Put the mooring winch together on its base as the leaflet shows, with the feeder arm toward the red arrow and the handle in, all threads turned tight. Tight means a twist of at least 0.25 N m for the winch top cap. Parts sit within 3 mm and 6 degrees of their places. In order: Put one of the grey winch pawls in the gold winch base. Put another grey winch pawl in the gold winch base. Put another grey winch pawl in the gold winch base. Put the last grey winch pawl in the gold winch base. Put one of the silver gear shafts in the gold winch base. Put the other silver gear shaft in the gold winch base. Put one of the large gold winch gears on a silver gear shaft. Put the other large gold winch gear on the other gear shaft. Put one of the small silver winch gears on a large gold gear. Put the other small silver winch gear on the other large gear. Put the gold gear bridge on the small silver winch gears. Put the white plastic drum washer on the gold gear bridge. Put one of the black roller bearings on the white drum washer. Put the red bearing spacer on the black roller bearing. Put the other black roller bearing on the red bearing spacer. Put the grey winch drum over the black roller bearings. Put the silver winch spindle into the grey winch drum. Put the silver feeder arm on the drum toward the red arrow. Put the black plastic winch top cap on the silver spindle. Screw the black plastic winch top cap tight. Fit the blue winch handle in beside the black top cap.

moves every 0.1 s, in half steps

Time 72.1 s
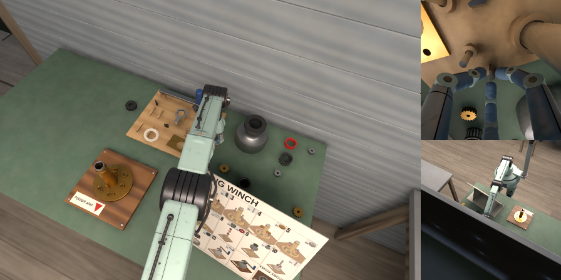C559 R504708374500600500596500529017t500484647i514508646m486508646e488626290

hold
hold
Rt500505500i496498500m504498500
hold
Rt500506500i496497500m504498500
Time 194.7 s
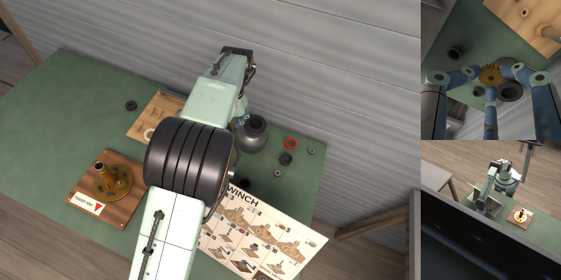C559 R514662360504600496529503596032t500476646i521512646m480512647e491570283

R393494482500488502500
R394498476500488502500
R393498474500488502500
R393498472500488500500
R393500472500488500500
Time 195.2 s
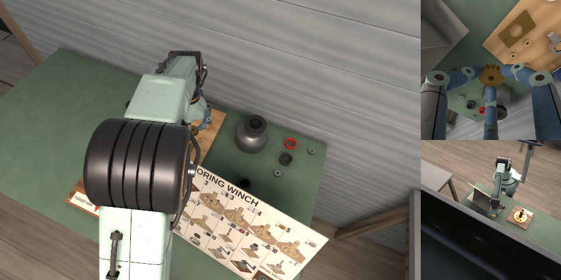C559 R485661354505600497517502598032t500476646i521512646m480512647e479561277

R393500472499488502500
R397500471499490502500
R395500471500490502500
R393500472500488502500
R395498473500488500500
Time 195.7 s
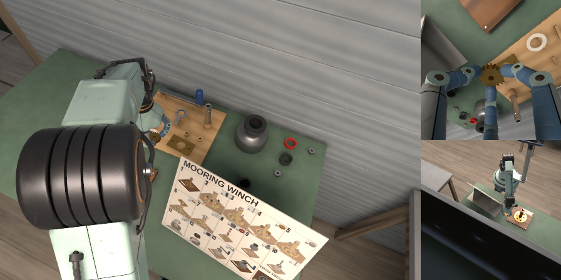C559 R455661346505600498506502600032t500476646i521512646m480512647e467557272

R395498473500488500500
R393500472500488502500
R395502471499490502500
R395504471499490502500
R393506472500488502500
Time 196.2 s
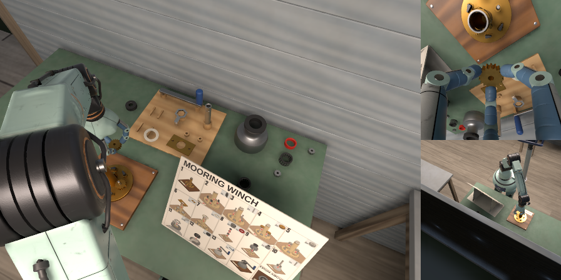C559 R426662339505600498496502600032t500476646i521512646m480512647e455558270

R397512473500488500500
R401524474500490500500
R434552483500494502500
R469576491500496502500
R496578493
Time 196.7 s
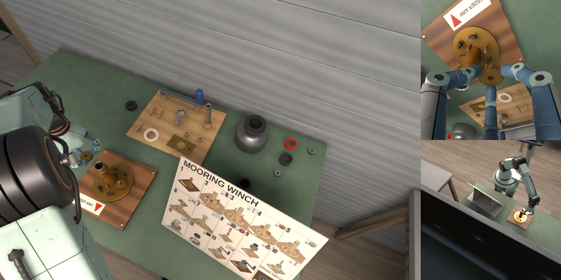C559 R405673333506600499488502599032t500476646i521512646m480512647e444564273

R511562493
R511532495
R504508499
hold
hold
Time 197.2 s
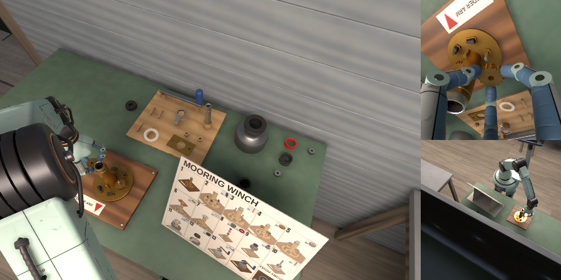C559 R406681332505600499488502599032t500476646i521512646m480512647e443566275

R504520491
R508540482500500498500
R507542486
R503534495
R501526498502500500500
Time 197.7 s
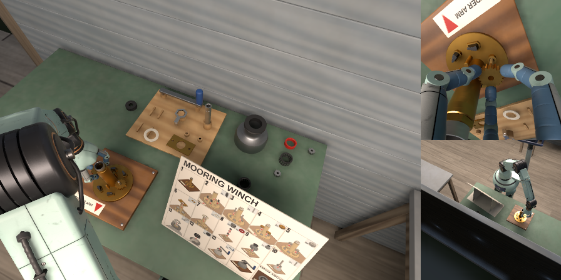C559 R407690329506600499488502599032t500476646i521512646m480512647e442569277

R502520500
R500518500
R498516500500500498500
R496514501495500489500
R497516503492500481500
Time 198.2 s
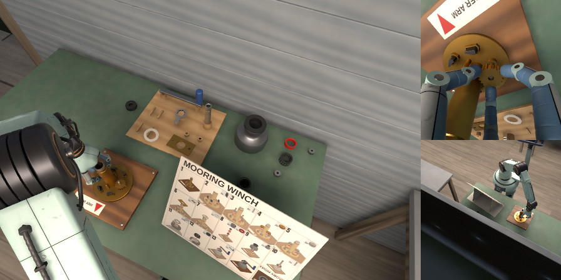C559 R407695329512599497488505599032t500476646i521512646m480512647e439572279

R497520503494500483500
R498522500498500490500
R500522498499500496500
R500522500
R502516500t500504499i492495497m508494496
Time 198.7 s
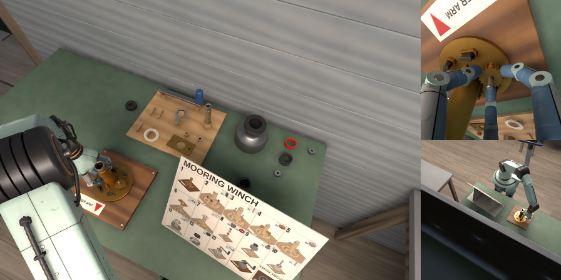C559 R407701329519598494488508599032t500476646i521512646m480512647e434579282

hold
hold
hold
Ri493497497m507496497
Rt500502499i497498499m503498499
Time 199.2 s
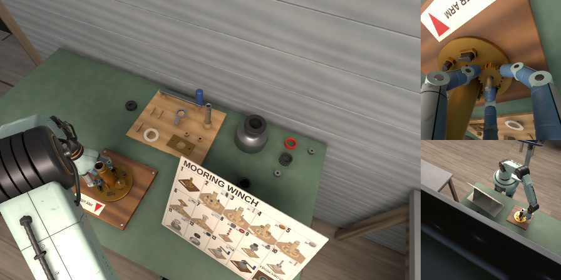C559 R407701330519598494488508599032t500475646i521511646m480511646e434580283

R500500500t500499500i501500500m499500500
Rt500497500i502501500m498501500
Rt500496500i504503500m496502500
R502500500i503502500m497502500
Rm497502500
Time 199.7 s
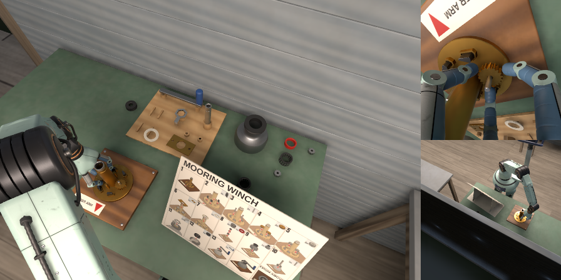C559 R407701330519598494488508599041t500470647i525513646m476513646e434580283

Ri501501500m498502500
Ri501501500m498502500
R496480501
R489454505
R483440506i500501500
R483444506
